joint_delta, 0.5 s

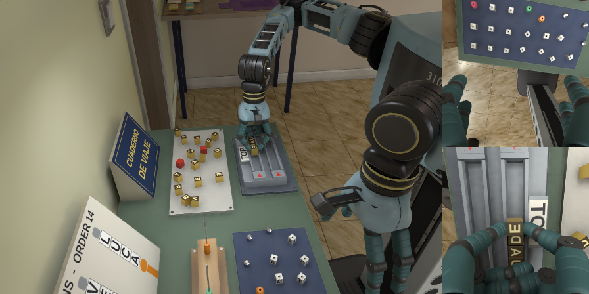R joints 103 73 -117 128 -92 69 -119, 372 -238 927, 1 14 -99, 99 -14 -1, 15, tips 19 -16 131, 19 15 131, -19 -19 81, -19 12 105. L joints 127 69 -109 128 -70 95 -32, 360 241 1091, 0 0 -100, 0 -100 0, 112, tips 19 66 131, 19 -66 131, -19 -66 131, -19 66 131. Torso joints 723. Base. Camera 607 480 1504, -15 -77 -62, -98 21 -3

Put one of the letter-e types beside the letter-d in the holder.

R520494468498497484501485t500505499i500492497m500498504r500508490 L502499501499502502500500 T499 B500500500
